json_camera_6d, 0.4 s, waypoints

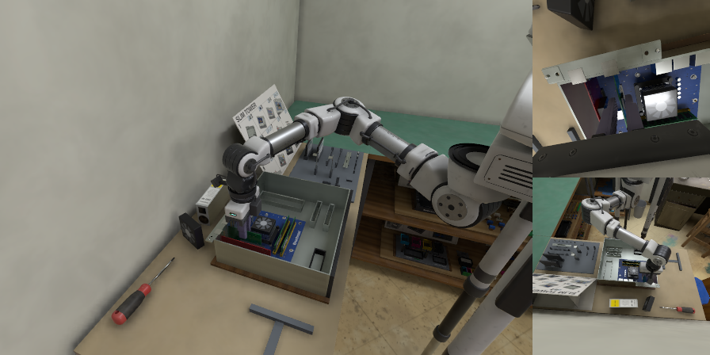R -59 146 771, 0 83 56, 35 -52 77, 14. Base. Camera 623, 0 -83 -56
{"arm": {"position": [-0.059, 0.146, 0.771], "rotation": [-0.935, -0.198, 0.294, 0.355, -0.524, 0.774], "gripper": 0.014}, "base": [0.000, 0.000, 0.000]}

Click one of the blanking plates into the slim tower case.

{"arm": {"position": [-0.057, 0.124, 0.759], "rotation": [-0.934, -0.196, 0.300, 0.358, -0.523, 0.773], "gripper": 0.014}, "base": [0.000, 0.000, 0.000]}
